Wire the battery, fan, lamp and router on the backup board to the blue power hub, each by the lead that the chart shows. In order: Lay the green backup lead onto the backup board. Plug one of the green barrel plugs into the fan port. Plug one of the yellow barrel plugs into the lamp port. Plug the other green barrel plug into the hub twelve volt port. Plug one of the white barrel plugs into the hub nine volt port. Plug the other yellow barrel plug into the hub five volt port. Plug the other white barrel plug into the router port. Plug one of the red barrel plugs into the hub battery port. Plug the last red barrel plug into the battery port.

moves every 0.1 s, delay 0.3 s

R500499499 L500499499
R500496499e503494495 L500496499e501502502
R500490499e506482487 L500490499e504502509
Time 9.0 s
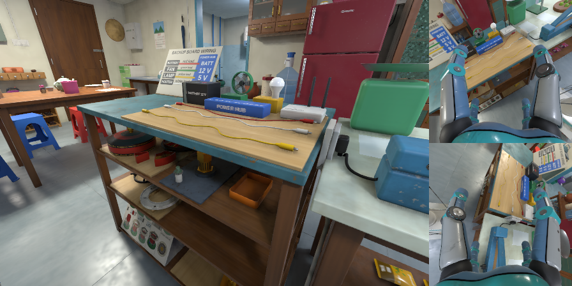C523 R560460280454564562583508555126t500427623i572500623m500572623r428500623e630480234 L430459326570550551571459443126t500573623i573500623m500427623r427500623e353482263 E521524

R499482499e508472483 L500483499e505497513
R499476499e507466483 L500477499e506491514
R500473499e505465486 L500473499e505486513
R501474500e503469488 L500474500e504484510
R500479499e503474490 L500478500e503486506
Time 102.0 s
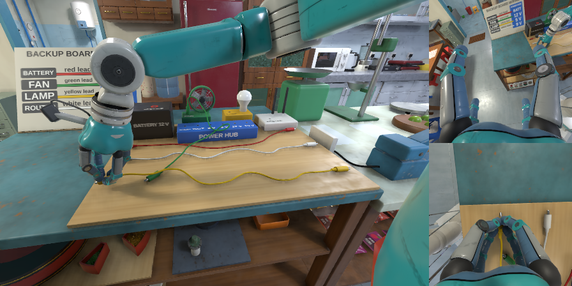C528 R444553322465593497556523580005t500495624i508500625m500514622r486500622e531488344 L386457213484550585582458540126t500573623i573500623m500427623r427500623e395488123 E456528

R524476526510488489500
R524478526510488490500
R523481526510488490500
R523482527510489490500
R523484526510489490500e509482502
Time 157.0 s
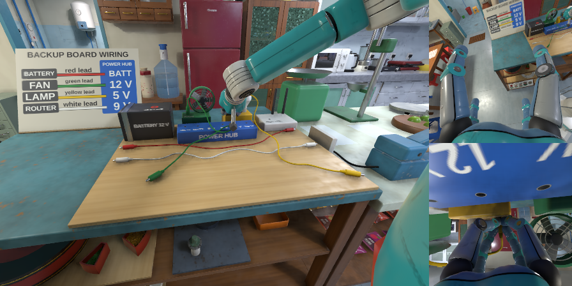C528 R511547406495558581433438540006t500493623i508500623m500513622r486500622e573477348 L386458213484550585582458540126t500573623i573500623m500427623r427500623e396489124 E456528

R500497500e503499499
R500496500e500498500
Re500499500
hold
hold
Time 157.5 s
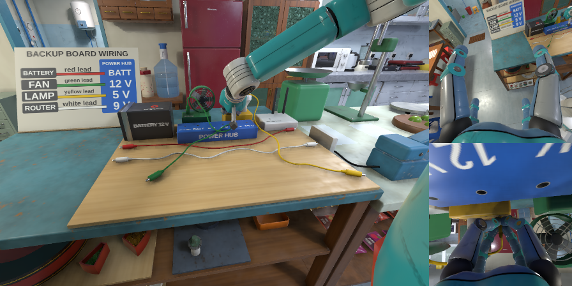C528 R511547405495560580432439542006t500493623i508500623m500513623r486500623e573476347 L386458213484550585582458540126t500573623i573500623m500427623r427500623e395489123 E456528

hold
hold
Rt500501499i498500499m500471478r529500478
Rt500501500i499500500m500488494r513500494
Rt500499500i501500500m500501500r499500500
Rt500498500i502500500m500502500r498500500
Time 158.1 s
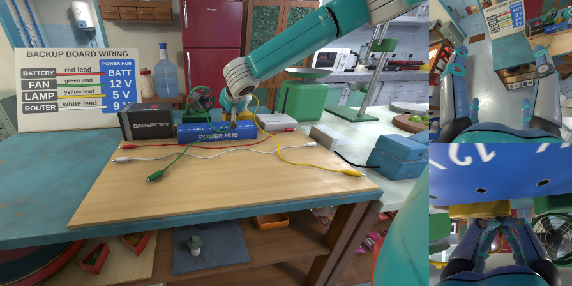C528 R511547405495560580432439542006t500493623i508500623m500512622r486500622e573475347 L386458213484550585582458540126t500573623i573500623m500427623r427500623e396489123 E456528

Rt500497500i503500500m500503500r497500500
Rt500496500i504500500m500504500r496500500
Rt500487500i513500500m500513500r488500500
Rt500487500i513500500m500516500r485500500
Rt500489500m500512500r488500500
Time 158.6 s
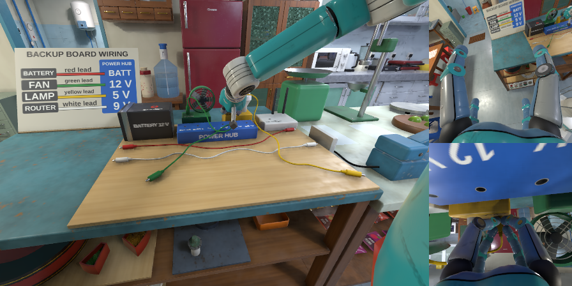C528 R511546405495560580432439541011t500490623i510500623m500514623r484500623e573475347 L386458213484550585582458540126t500573623i573500623m500427623r427500623e396489123 E456528

Rm500503500
Rt500494501m500497501r491500502
R503500500t500494501r490500502
R504500499t500493501m500497500r489500502
R504499498
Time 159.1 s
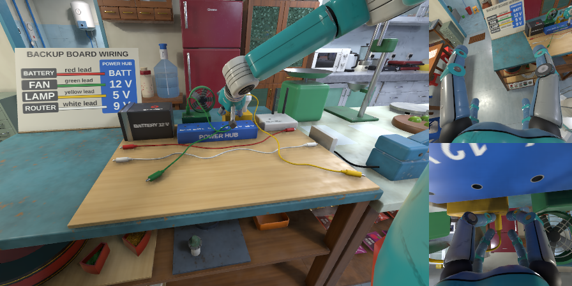C528 R510546405495559580432439541034t500480622i523500623m500527623r476500622e573475347 L386458213484550585582458540126t500573623i573500623m500427623r427500623e396489123 E456528

R504499497t500494502r489500502
R504499494t500497501i499500500m500499500r496500501
R504498490t500503499i493500497m500492497r506500498
R503497485t500510497i485500494m500485494r516500495
R501494481t500514494i480500490m500480490r522500491
R501492478t500498501i506500502m500506502r499500502
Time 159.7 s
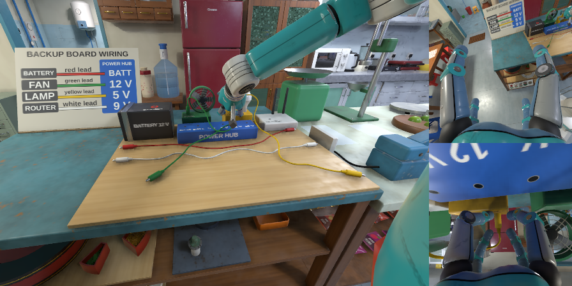C528 R510545404495559580432439541035t500475623i523500623m500524623r472500623e574475347 L386458213484550585582458540126t500573623i573500623m500427623r427500623e396489123 E456528

R501491476
R500492480t500491504
R500494486
R500497493
hold
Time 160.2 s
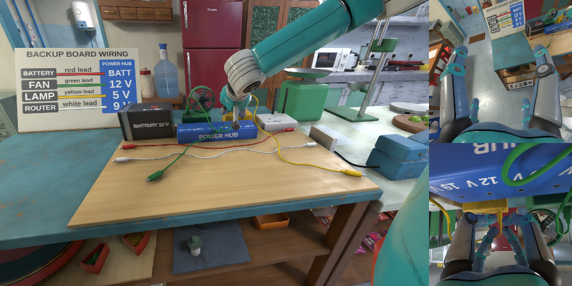C528 R511542393495560580432439541023t500480621i516500621m500517621r482500621e576473347 L386458213484550585582458540126t500573623i573500623m500427623r427500623e396489123 E456528

hold
R498499497498501501500
R496498494496502502500
R492498489493503502500
R488499485490504503500
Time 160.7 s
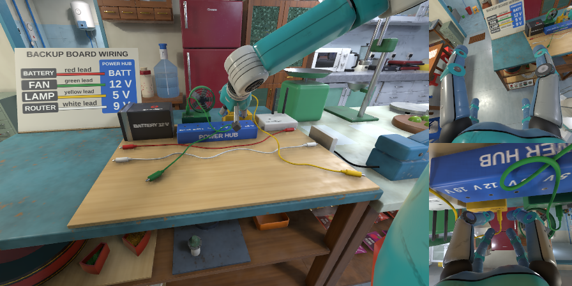C528 R511541390495560580432439541034t500477623i523500623m500524623r476500623e577473346 L386458213484550585582458540126t500573623i573500623m500427623r427500623e396489123 E456528

R484499481488505504500e488496503 Le500500500
R482499478486506505500
R481499476484507505500
R481500477484507504500
R481501477485506504500
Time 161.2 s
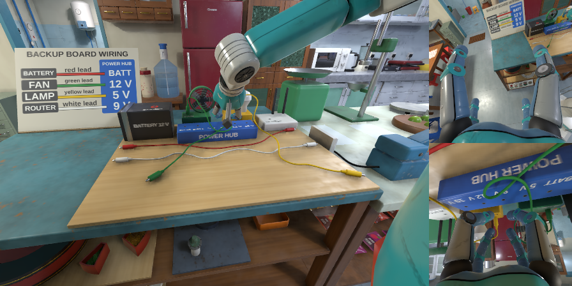C528 R506541383497571571438443554034t500477623i523500623m500524623r476500623e573471347 L386458213484550585582458540126t500573623i573500623m500427623r427500623e396489123 E456528

R481501476485506505500
R482501477484507505500
R482502477484507505500
R482503477485506505500
R482503477485506505500e488504501
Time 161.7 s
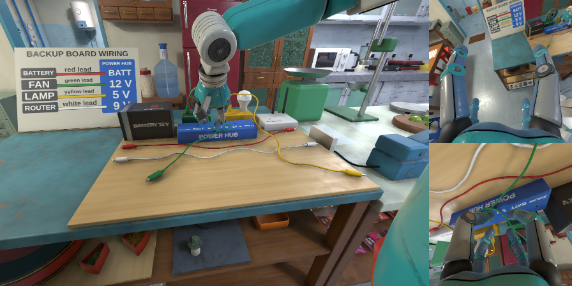C528 R495542369498588548451458576034t500477623i523500623m500524623r476500623e566472349 L386457213484550585582458540126t500573623i573500623m500427623r427500623e396489123 E456528

R482503477484506505500e489504501
R481504477484506505500
R482505477485507505500
R482505477485507505500
R482506476484506505500
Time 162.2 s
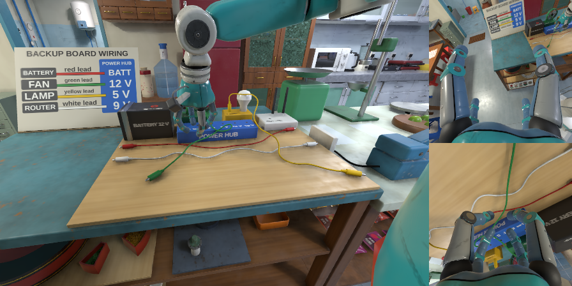C528 R485544356493598520464479591034t500477623i523500623m500524623r476500623e560474349 L386457213484550585582458540126t500573623i573500623m500427623r427500623e395488123 E456528

R482506477485506505500
R482507477485507505500
R483507477485506505500
R485507480486505504500
R487505483489505504500
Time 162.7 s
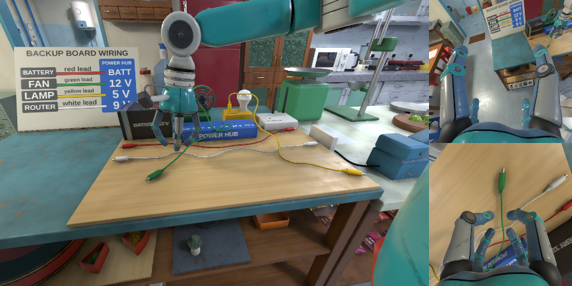C528 R475547343485599492476504597034t500477623i523500623m500524623r476500623e554481349 L386457213484550585582458540126t500573623i573500623m500427623r427500623e395488123 E456528

R491503488492504503500
R495502493495502501500
R498500496
hold
hold
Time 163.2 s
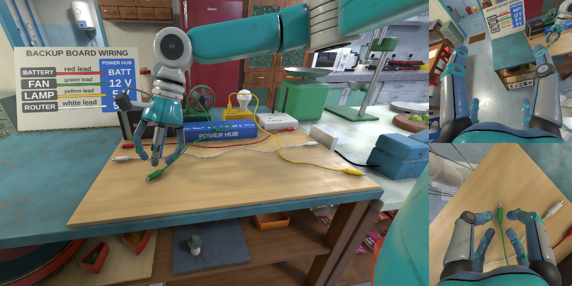C528 R467551332477593472485525596034t500477623i523500623m500524623r476500623e551488348 L386457213484550585582458540126t500573623i573500623m500427623r427500623e395488123 E456528

hold
hold
R500502499500500501500
R499505498
R498509497500499500500
R498511496
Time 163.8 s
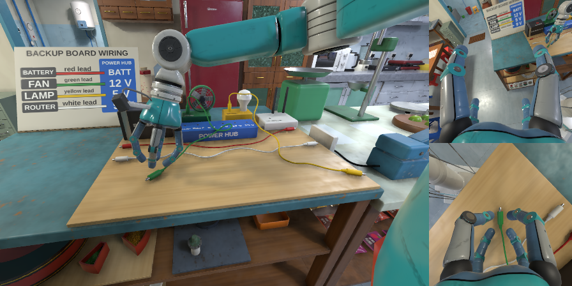C528 R466551332477593470485527595034t500477623i523500623m500524623r476500623e550489348 L386457213484550585582458540126t500573623i573500623m500427623r427500623e395488123 E456528

R499511497e497503497
R500509498500499501500
R501506499501499501500
R501504500
hold
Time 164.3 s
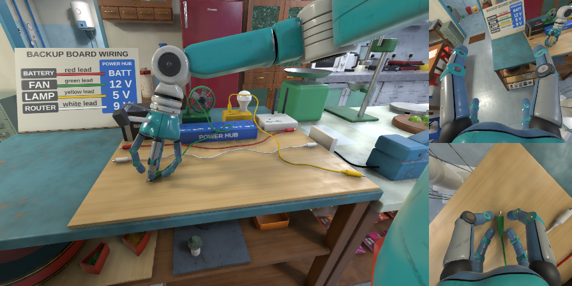C528 R465558330476592470484527595034t500477623i523500623m500524623r476500623e549493347 L386458213484550585582458540126t500573623i573500623m500427623r427500623e396490123 E456528

R500501500
hold
Rm500501501r498500501
Rt500504500i496500500m500497501r502500501
Rt500512500i488500500m500490501r510500501
Rm500489500r511500500
R501502499t500509500i490500500m500491500r509500500
R501501499t500505496i490500494m500490494r510500494
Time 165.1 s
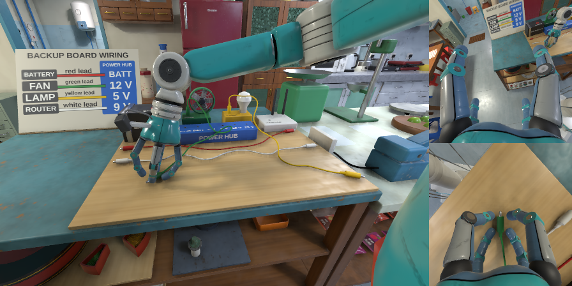C528 R465560330476592470483526595030t500478623i522500623m500522623r479500623e549494346 L386459213484550585582458540126t500573623i573500623m500427623r427500623e396490123 E456528

Rt500513490i479500484m500477484r523500484
Rt500520483i469500472m500466471r534500471
Rt500521483i468500471m500465470r535500469
Rt500514490i478500482m500468474r533500473
Rt500513490i478500482m500468473r533500472
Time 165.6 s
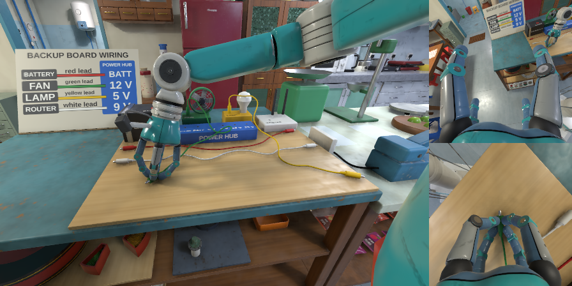C528 R465560330476592470483526595009t500491620i509500620m500514622r486500622e549494346 L386459213484550585582458540126t500573623i573500623m500427623r427500623e396490123 E456528

Rt500514490i477500481m500467472r534500471
Rt500514489i476500480m500466470r534500470
hold
Rt500505500i494500500
Rt500501504i495500501
R501501499t500501504
Rt500501504i495500500
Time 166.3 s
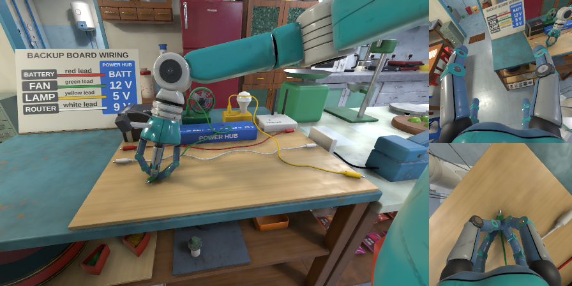C528 R465560330476592470483526595004t500495616i505500616m500513621r487500622e549494346 L386459213484550585582458540126t500573623i573500623m500427623r427500623e396490123 E456528

Rt500505502i492500499
Rt500509500i492500499
Rt500509499i492500499
hold
hold
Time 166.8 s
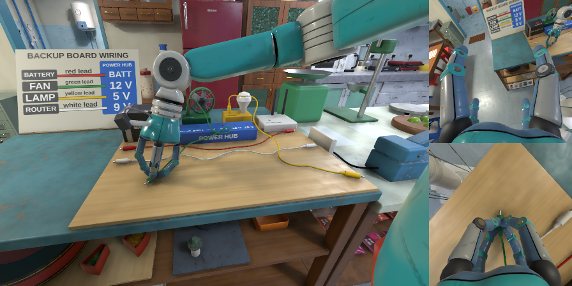C528 R465559330475592470483527595006t500493623i507500621m500513622r487500622e549493347 L386459213484550585582458540126t500573623i573500623m500427623r427500623e396490124 E456528

hold
R501506501
R502504501
R502500501
R503496502502500498500
R506489506504499498500t500501496i498500498
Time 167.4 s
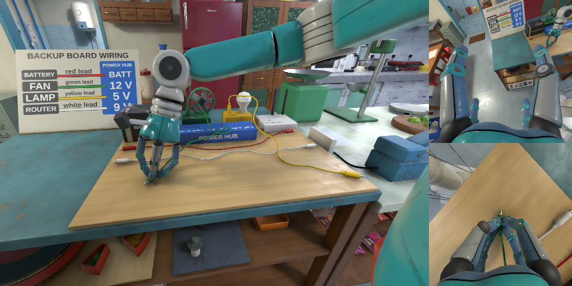C528 R465558330475592469483527595006t500494625i507500624m500513622r487500622e549493347 L386459213484550585582458540126t500573623i573500623m500427623r427500623e396490124 E456528

R509484509507497498500t500494498
R513484513511494497500t500492498
R518486518514492496500t500496496
R520487521515492496500t500503498i495500498
R522488521516492496500t500506500i493500498
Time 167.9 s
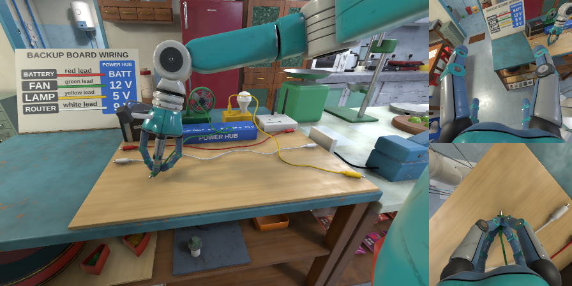C528 R467555332478594474482522596007t500493624i508500623m500513622r487500622e550490347 L386459213484550585582458540126t500573623i573500623m500427623r427500623e396490123 E456528

R522490521517491495500i491500496m500466470
R521491522517491495500
R521491522517492495500i497500498
R522491521516492495500t500503499i495500497
R522492521516491495500i493500495
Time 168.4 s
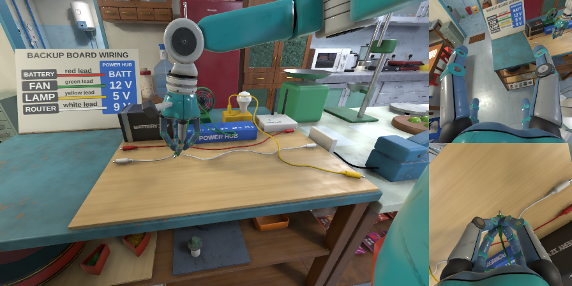C528 R478549344488599500467496594007t500492623i507500623m500513622r487500622e556481349 L386459213484550585582458540126t500573623i573500623m500427623r427500623e396490123 E456528

R522493521517491496500i491500494e513489499
R522493521517491496500i490500493e516488499
R522494522516491495500t500505498i488500493
R522496522516492495500
R522495522517492496500t500502499i497500500
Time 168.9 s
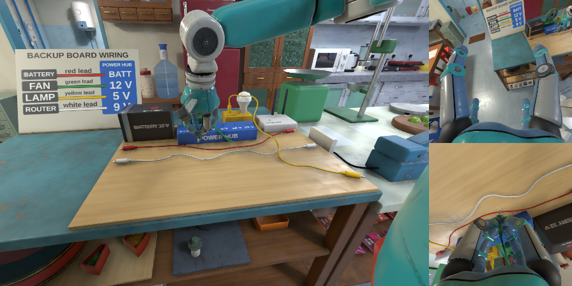C528 R490546357493595530451471582007t500493623i507500623m500513622r487500622e563475349 L386459213484550585582458540126t500573623i573500623m500427623r427500623e396490123 E456528

R523496521517491495500i496500500
R522497521517491495500i495500499
R522498521516492496500i493500498
R522498521516492496500i491500496
R520498519515492496500i490500494
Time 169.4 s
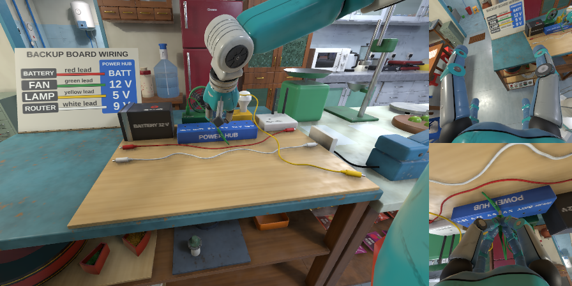C528 R502542370494582557436453561007t500493623i507500623m500513622r487500622e572471348 L386458213484550585582458540126t500573623i573500623m500427623r427500623e396489123 E456528

R517498516513493496500e512497496
R512499512509495497500
R508499508506497499500
hold
hold
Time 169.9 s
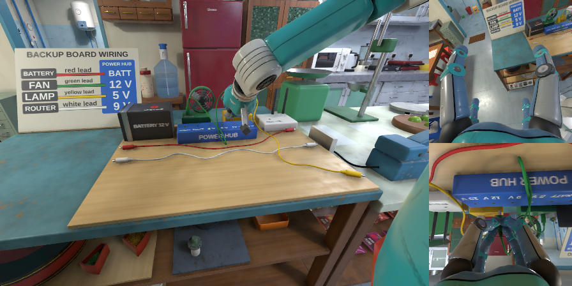C528 R512542381489563577425444535007t500492623i507500623m500513622r486500622e581471345 L386458213484550585582458540126t500573623i573500623m500427623r427500623e396489123 E456528

hold
R501500500
R501503501500501502500
R502506502500501503500
R502507502500500503500
R501507502500500502500
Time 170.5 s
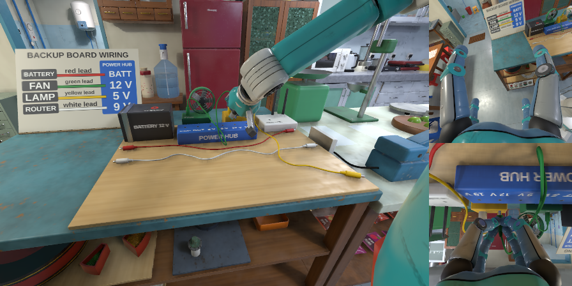C528 R514542384487559580423443530007t500492623i507500623m500513622r486500622e583471344 L386459213484550585582458540126t500573623i573500623m500427623r427500623e396490123 E456528

R501507501
R500506500500500501500
R501505500
R501503500
R501503500
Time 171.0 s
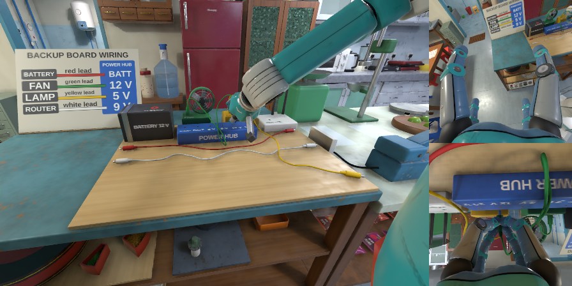C528 R515546385486559580426440531007t500492623i507500623m500513622r486500622e583473344 L386458213484550585582458540126t500573623i573500623m500427623r427500623e396490123 E456528

hold
hold
R501500500
R501498500
R500495500
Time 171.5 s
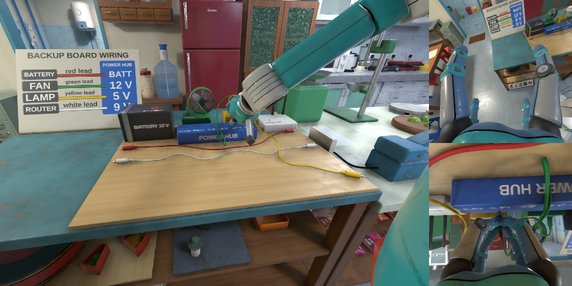C528 R515547385485558580427439531007t500492623i507500623m500513622r487500622e582475345 L386459213484550585582458540126t500573623i573500623m500427623r427500623e396490124 E456528

R499493499
R499496498
R499500499
R499503499
R500503499
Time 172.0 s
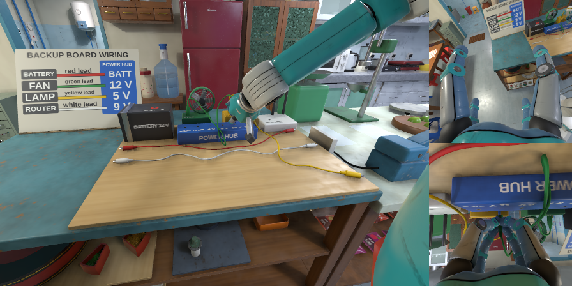C528 R515546385485559580427440531007t500492623i507500623m500513622r487500622e583474344 L386458213484550585582458540126t500573623i573500623m500427623r427500623e396490123 E456528

R500503499
R500503500
hold
hold
hold
